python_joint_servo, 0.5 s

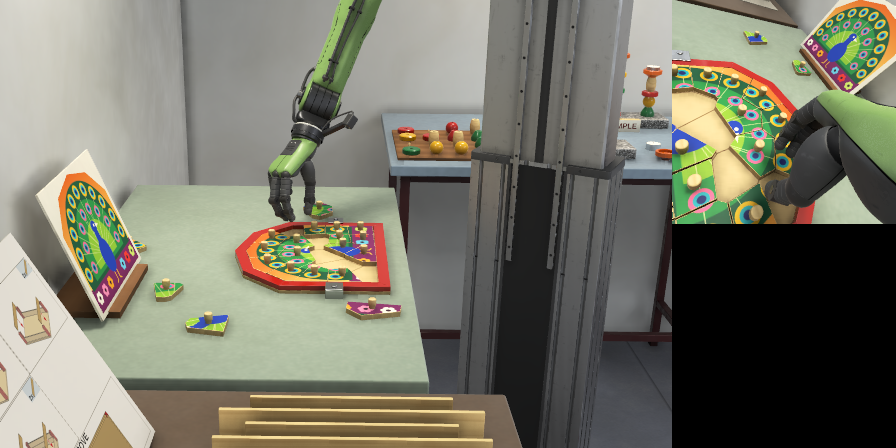R joints -50 38 78 11 54, 118 -408 843, 6 17 -98, 97 -24 2, 35, tips 15 22 125, 24 72 125, 7 72 126, -10 40 65. Torso joints 935. Base. Camera 1495 476 1404, -81 -47 -34, -50 86 1
arm.servo_j([-0.878, 0.657, 1.367, 0.187, 0.950])
arm.gripper.move(0.035)
arm.move_thumb(0.015, 0.022, 0.125)
arm.move_index(0.024, 0.072, 0.125)
arm.move_middle(0.007, 0.072, 0.126)
arm.move_ring(-0.010, 0.040, 0.065)
torso.move(0.935)
base.move(0.000, 0.000, 0.000)

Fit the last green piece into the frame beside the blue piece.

arm.servo_j([-0.555, 0.615, 1.382, -0.163, 0.869])
